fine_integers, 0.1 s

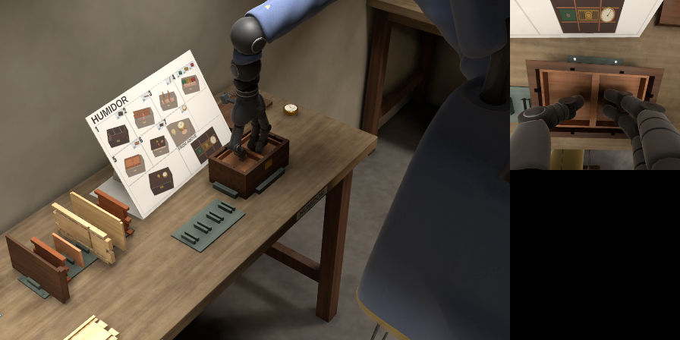R 727 -96 83, 0 -4 -100, 13 -99 4, 32, tips 0 -30 176, 15 25 178, -15 25 178. Base. Camera -328 948 1175, 55 -56 -62, -71 -70 0
72704,-9613,8301,30994,1972,-46,3195,0,-2975,17616,1517,2477,17842,-1517,2463,17844,0,0,0

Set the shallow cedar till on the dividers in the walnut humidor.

72703,-9615,8277,30990,1973,-49,3718,0,-3436,17619,1517,2586,17840,-1517,2598,17842,2,-1,2
